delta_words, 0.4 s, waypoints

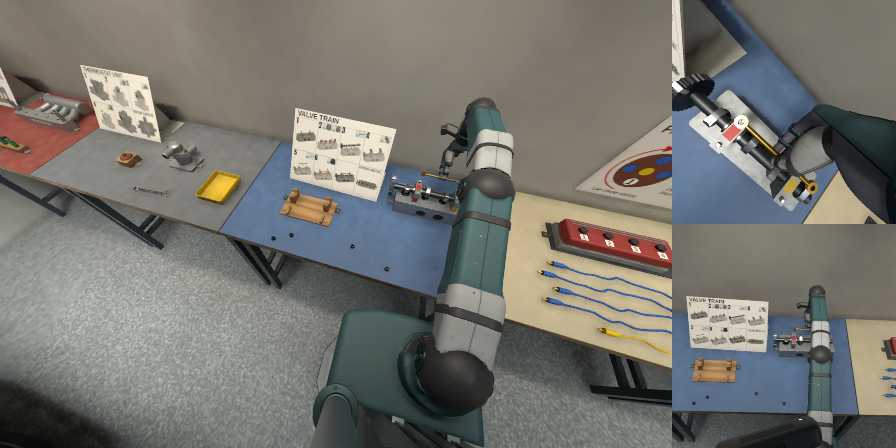R 404 611 608, -16 78 -60, 20 62 75, 2, tips 14 38 124, 21 55 125, 4 55 126. Base. Camera 780, 0 84 54, 100 0 0

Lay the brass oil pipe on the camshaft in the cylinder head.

R down 9 near 1 close 2t501515495i499490496m500494497 B500500500
